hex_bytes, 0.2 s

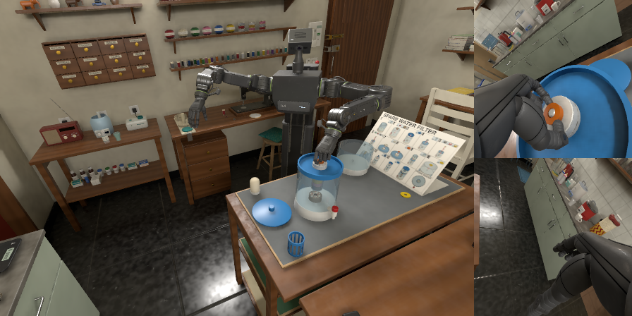R -207 437 1086, 0 100 -1, -39 -1 -92, 81, tips 13 -10 103, 18 89 104, 3 90 105, -11 90 102, -24 88 86. L 314 551 840, -1 100 0, 69 1 72, 15, tips 14 -20 91, 14 -58 92, 5 -38 53, -8 -34 48, -18 -35 44. Base. Camera 1570, -3 52 86, 100 7 0

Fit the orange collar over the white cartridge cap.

8008008008008008000008008008008008008008008008008008008008008008008017FD763800800800C4880181C8008027E6801800800800800800800800800800800800800
